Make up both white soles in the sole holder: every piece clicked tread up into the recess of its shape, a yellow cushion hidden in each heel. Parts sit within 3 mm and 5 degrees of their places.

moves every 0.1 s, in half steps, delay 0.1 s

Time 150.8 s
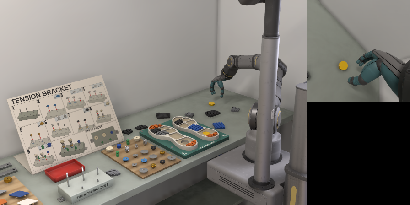C522 R574699765500600500441500581048t512509605i517569606m504569606e617638673

hold
hold
R498500499
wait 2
R483514498499502502500
R468530497
R457544492
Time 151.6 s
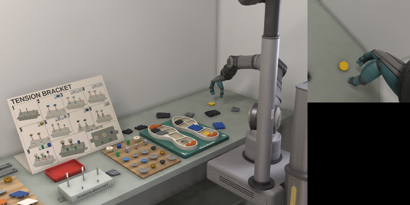C522 R573700765500600500441500581048t512509605i517569606m504569606e617638673

R459548488
R472546488
R484542492
R493530496
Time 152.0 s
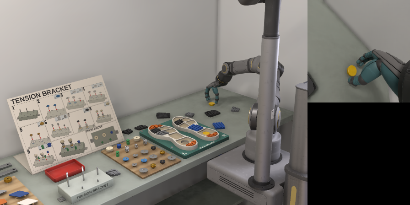C522 R567707764499600500442500581048t512509605i517569606m504569606e614639675

R498516499
hold
hold
Rt500503500i500498500m500497500
Rt500508500i500493500m500491500
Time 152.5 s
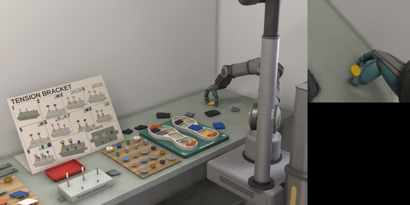C522 R566710763499600500442499581048t512509605i517569606m504570606e614640675

Rt500512500i500489500m500487500
R500500500500500500500t500511500i501488500m500487500
Rt500511500i501490500m500488500
Rt500499500m500499500
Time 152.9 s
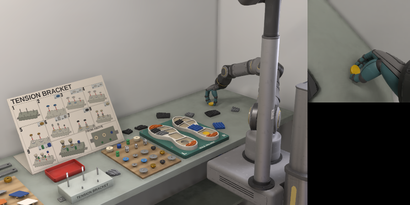C522 R566710763499600500442499581027t512519605i518559606m504558606e614640675

Rt501504499i499496499m500499499
Rt501509498i499495498m500498498
Rt502514496i499494497m500497498
Rt501513497
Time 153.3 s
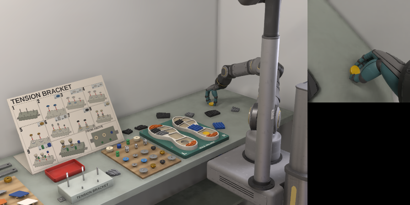C522 R567710763499600500442499581027t512518605i518557606m504557606e614640675

Rt501513497i500491498m500495499
hold
hold
hold
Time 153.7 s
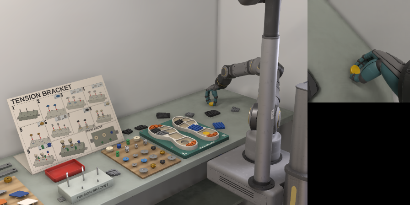C522 R566710763499600500442499581025t513519604i518557606m504557606e614640675

hold
R498482495500502500500
R495464484500506500500
R480452452500516500500
R466454416500528500500
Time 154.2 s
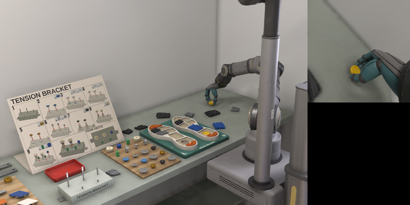C522 R566707762499600500443499582025t513519604i518557606m504557606e614638674

R451464379500540500500
R447470357498548499500e405364387
R444474344498552499500e386378371
R444474340498554499500e390402364
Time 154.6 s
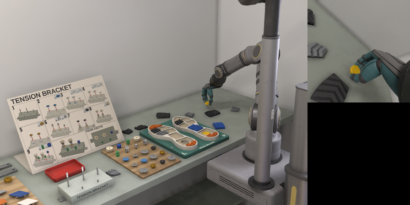C522 R559701745500600501461499592025t513519604i518557606m504557606e606620662

R442476339500556500500e409426365
R442476341500556500500
R442480341500556500500
R441482342500556500500
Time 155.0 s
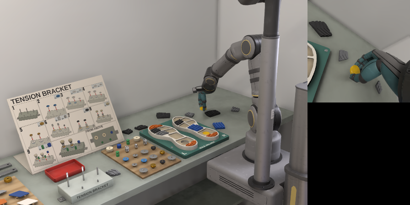C522 R550698719500600500489500599025t513519604i518557606m504557606e591606642

R440486340500556500500
R439488341501556498500
R438490339499556497500
R438492339499556497500
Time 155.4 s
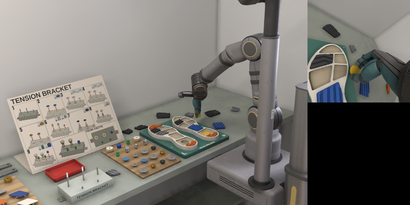C522 R541696695499600501519499598025t513519604i518557606m504557606e589603629

R439496337498556499500
R438498339498554499500
R441506345496552498500
R446510358496548498500
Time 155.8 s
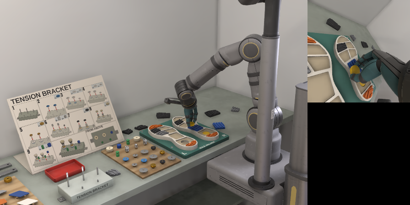C522 R532695670499600502547499588025t513519604i518557606m504557606e585603626

R456520384496538498500
R468526412496528498500
R481524448
R490514475498508499500
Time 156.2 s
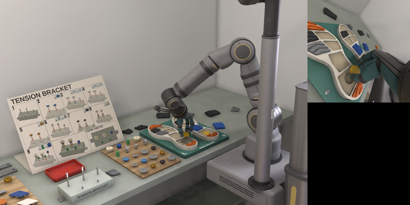C522 R525698652500600501564499577025t513519604i518557606m504557606e576606630

hold
R499502497
hold
hold
hold
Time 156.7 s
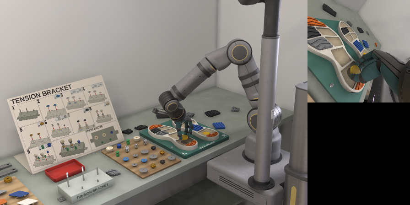C522 R525699650500600501566499575025t513519604i518557606m504557606e573607631

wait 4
R501498503
hold
hold
hold
R504508504
R507516504501498498500
R507520504
R505518503
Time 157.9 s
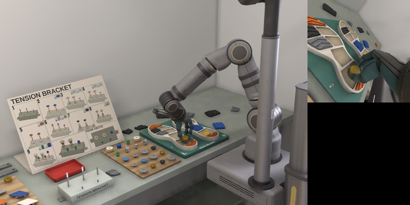C522 R525700651500600500566499576025t513519604i518557606m504557606e573607631

R504514502500500500500
R502510501
hold
hold
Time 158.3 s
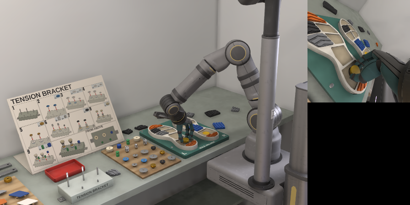C522 R526703651501600501565499576025t513519604i518557606m504557606e572608631

R501502503
R501500503
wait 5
Rt501506499i499495499m500497499
Rt500499500i500499500m500499500
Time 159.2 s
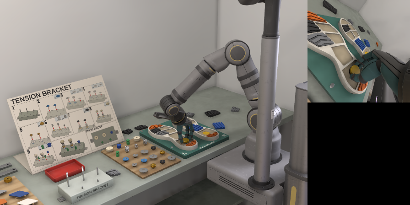C522 R526703651501600501565499576025t513519604i518557606m504557606e572608632

Ri500501500m500501500
Rt500499500i500502500m500502500
Rt500499500i500503500m500503500
Rt500498500i500503500m500503500
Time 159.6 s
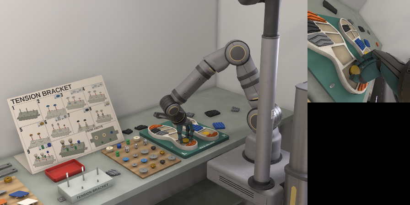C522 R526703651501600501565499576029t513517605i518559606m504559606e572608632

Rt500496500i500504500m500504500
Rt500499500i500504500m500504500
hold
Ri500501499m500501499
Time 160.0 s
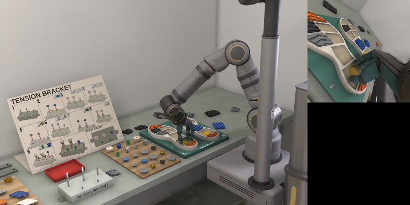C522 R526703651501600501565499576036t513514605i518563606m504563606e572608632

R501494503496500504500
R503484504487500513500
R500478500480500517500
R495478493480500517500
R484484483485500512500
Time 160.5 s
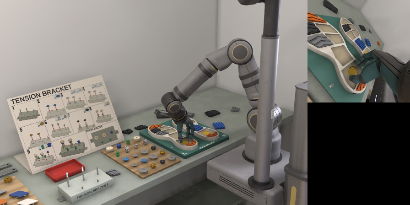C522 R526702651496600496565506576036t513515605i518564605m504564605e575606630

R477494475
R477506475
R484516483
R492520494
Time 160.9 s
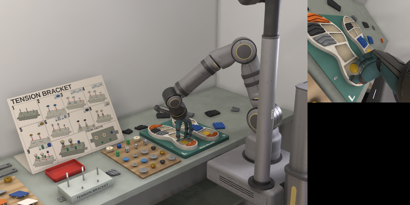C522 R522700647491599489565514575036t513515605i518564605m504564605e577606629

R498518499
R499512502
hold
hold
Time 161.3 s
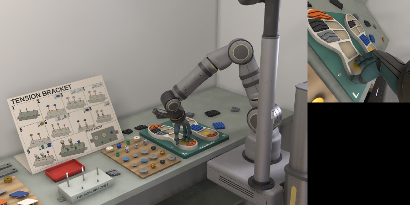C522 R521703646491599489565514575036t513515605i518563605m504564605e574607631

Ri499500501
R502504501
hold
R502504501
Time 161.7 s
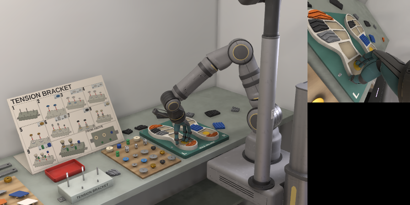C522 R521703646491599490565514575035t513515605i517562605m504564605e574607631

hold
Ri500502500
R499500502t500498500i500505500m500502500
R498484504500498500500t500494500i500510500m500506500
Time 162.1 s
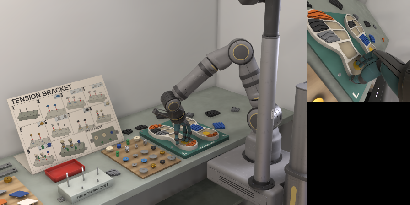C522 R521703646491599490565514575035t513515605i517562605m504564605e574607631

R494464513500492500500i501512500
R475450541501472498500
R454448573504450497500i500501500
R433460607506428496500i500497500e497508528
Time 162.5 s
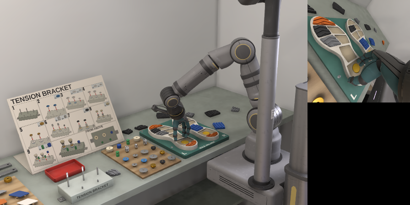C522 R519698649492599489559514579049t513510605i518573605m504569605e576606629

R419472629509412496500e491514540
R409482640510404498500e487518552
R406490645512400499500
R406496645513400502500
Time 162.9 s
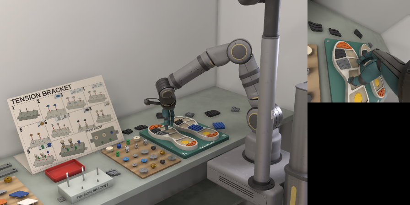C522 R507693668499600491519509598048t513509605i518570605m504569605e575608635

R408504646513400502500
R414512640512404504500
R422520629511412505500
R437526603508428506500
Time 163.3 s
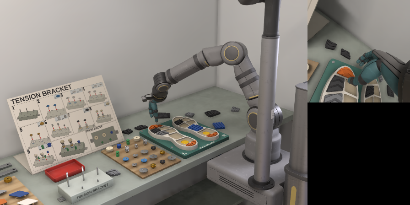C522 R493694689502600496467505594048t513509605i518570605m504569605e572613645

R454530578508446506500
R472524546504468504500
R486516524
R495506509501494503500
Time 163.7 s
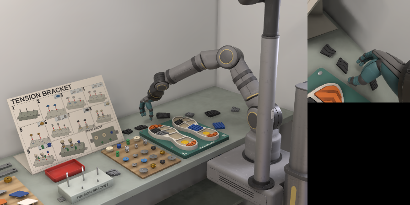C522 R486698701501600500442501581048t513509605i518570605m504569605e570620655

R499502502
hold
hold
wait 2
R501500498
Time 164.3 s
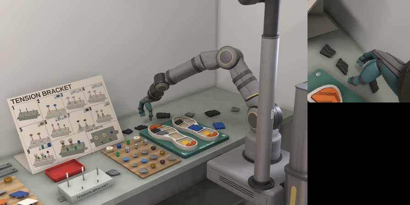C522 R485699702500600500441500581048t513509605i518570605m504569605e570621656

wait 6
R485514499
R470528498500502500500
R459544493e461538514
R461548489500502500500
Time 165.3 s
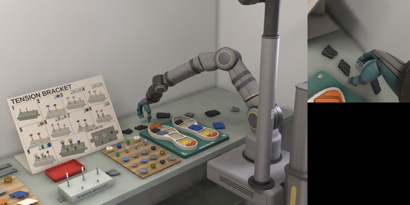C522 R483701701500600500441500581048t513509605i518570605m504569605e568622656

R473548491
R487542494
R496530498
hold
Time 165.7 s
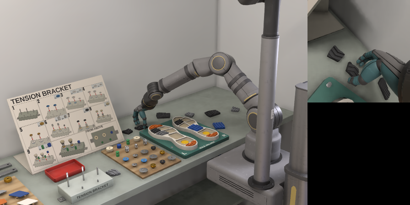C522 R478709700500600500442500581048t513509605i518570605m504569605e563627658

hold
hold
R502498501t500503500i500497500m500497500
Rt500508500i500492500m500492500
R502496501t500512500i500488500m500488500
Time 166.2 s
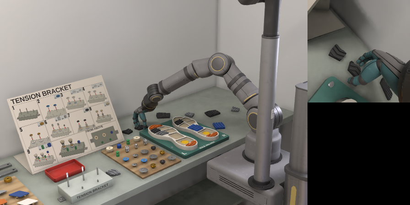C522 R478710700500600500441500581047t513509605i518569605m504569605e563628658

Rt500511500i500488500m500488500
Rt500511500i500488500m500488500
Rt500499500i500497500m500501500
Rt500504499m500500499
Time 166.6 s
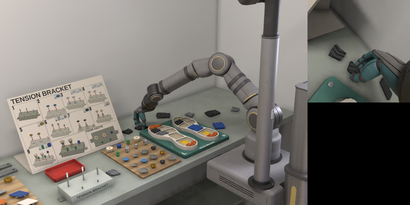C522 R478710700500600500441500581026t513518605i518557606m503557606e563628658

Rt501510497i499497498m500500498
Rt501513497i499495498m500497499
hold
Ri500492498m500495499
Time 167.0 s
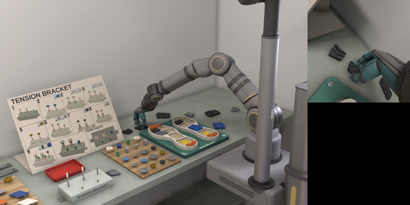C522 R478710700500600500441500581026t513520604i517558605m503559605e563628657

hold
hold
R502478501
R505458498
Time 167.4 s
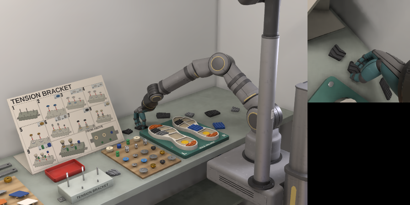C522 R478710700500600500441500581025t513520604i518557605m503558605e563628658

R522430488500504500500
R543418472500506500500
R576420451500510500500
R602438435500512500500
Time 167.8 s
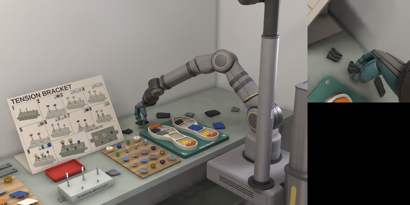C522 R481701698500600500442500582025t513520604i518557605m503558605e566623655

R616468426498514499500
R614496430498514499500
R593522444498512499500
R565536461
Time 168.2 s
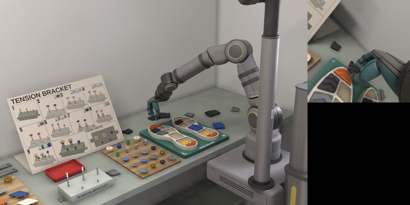C522 R496694688499600500448499585025t513520604i518557605m503558605e577610643

R536532478
R518520491499502497500
hold
hold
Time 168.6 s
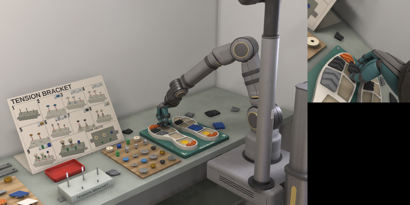C522 R504699683499600500451500587025t513520604i518557605m503558605e580607638

hold
hold
R499500502
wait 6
R501500503
hold
hold
R503502499514496507500
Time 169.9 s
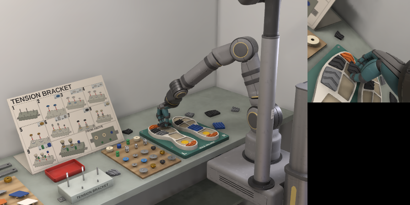C522 R505699683500600500451500587026t513519604i518557605m503558605e580607638

R503504495526492515500
R504508493526490515500
R502510492
R502512496t499511498
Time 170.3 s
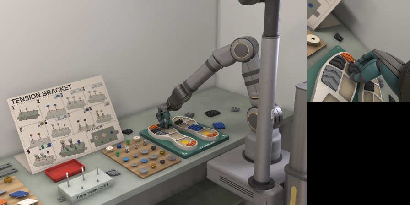C522 R505700683494599511448488585026t513519604i518557605m503558605e580606635

R500510500
hold
hold
hold
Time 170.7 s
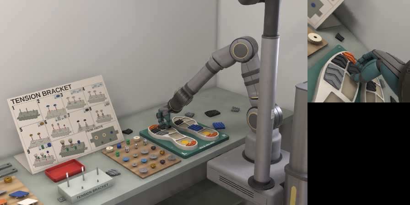C522 R505701682493599512448486584026t511519605i518557605m503558605e579606635

hold
Rt502512498
hold
hold
Rt500506499i500497500m500498500
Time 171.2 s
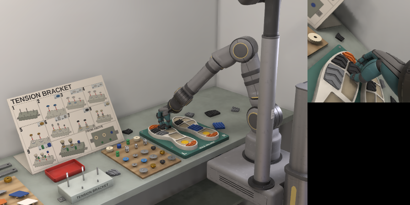C522 R505701682493599512448486584026t512519605i518557605m503558605e579606636

Rt499500500i500499500m500500501
Rt499499500i500501500m500501500
Rt500498500i500501500m500501500
Rt500498499i500502499m500502499
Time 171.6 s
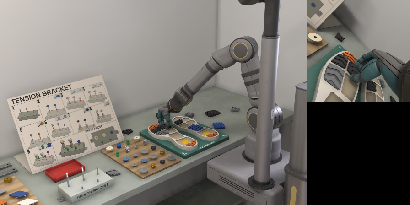C522 R505701682493599512448486584029t512517605i518558606m503559606e579606636

Rt500497500i500503500m500503500
Rt500496500i500504500m500504500
Rt500498500i500504500
hold
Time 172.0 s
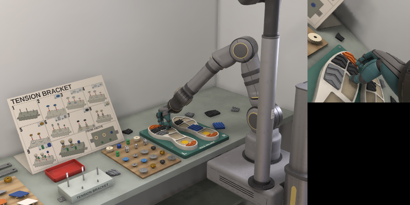C522 R505701682493599512448486584035t512514605i518562605m503563606e579606636

Rt501501500
R501494503492500494500e508502511
R501484507476502486500
R499476506463502477500
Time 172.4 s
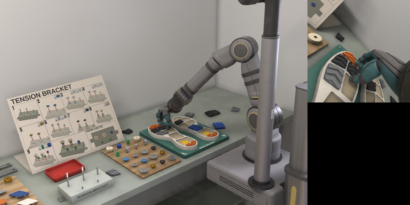C522 R505701682494599511448488584036t512515605i518564605m503564606e579606636

R501474498460500478500
R505478485464498482500
R514488473
R518498469487498494500
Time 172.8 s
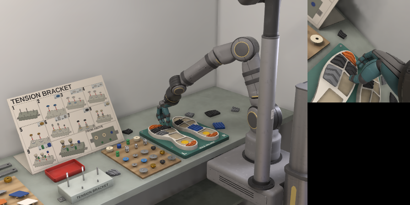C522 R506698681506599491448510585036t512515605i518564605m503564606e581607640

R515512474
R508524484
R504530493
R500530500
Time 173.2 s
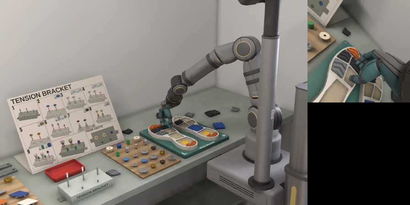C522 R508699677508599488448514584036t512515605i518564605m503564606e582607639

R502526501
R503526499
Ri500503501m500503501
R504518497
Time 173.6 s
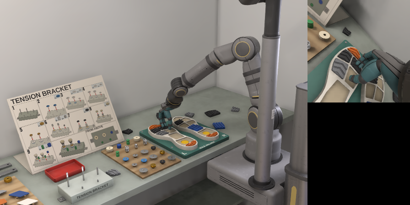C522 R507701678506599489448512584034t512515605i518561604m503561604e581607640

R504506497i500504502m501505502
R503494499i500504502
R503492499i500505502m501505502
hold
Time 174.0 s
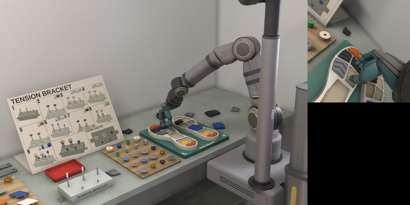C522 R508700677507599489448513584036t513515605i518563606m504564606e582607639

hold
Ri500501500m500499500
Ri500498499m499498499
hold
R493492505502498501500t500495500i500503499m500503499
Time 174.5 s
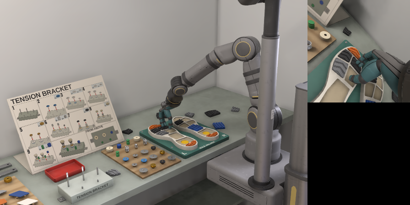C522 R508700677508599488448514584038t513515605i518565606m504565606e582607639

R481480511502496501500t500492500i500507500m500507500
R456470520504492504500
R427468530506486505500
R398474543510480507500
